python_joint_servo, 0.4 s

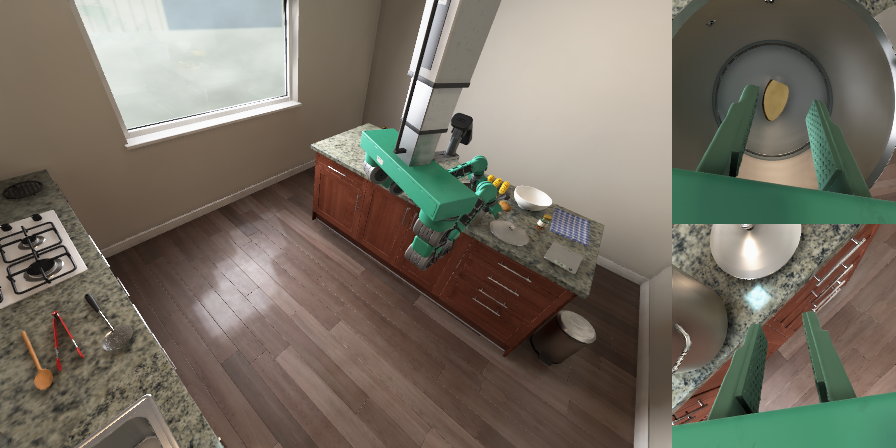R joints -19 0 65 62 128 109 -15, 613 -103 1150, 64 -9 -77, -13 -99 0, 34. L joints -7 53 18 41 27 -103 -137, 763 169 1112, 45 4 -89, 8 -100 0, 45. Torso joints 354. Base. Camera -759 -825 2066, 35 66 -66, 92 -39 10
right.servo_j([-0.324, -0.007, 1.134, 1.088, 2.238, 1.911, -0.259])
right.gripper.move(0.034)
left.servo_j([-0.115, 0.926, 0.305, 0.724, 0.474, -1.801, -2.394])
left.gripper.move(0.045)
torso.move(0.354)
base.move(0.000, 0.000, 0.000)

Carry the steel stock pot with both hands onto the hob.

right.servo_j([-0.458, 0.371, 0.912, 0.812, 2.265, 1.742, -0.081])
right.gripper.move(0.036)
left.servo_j([0.016, 0.619, 0.496, 1.054, 0.614, -1.859, -2.577])
left.gripper.move(0.036)
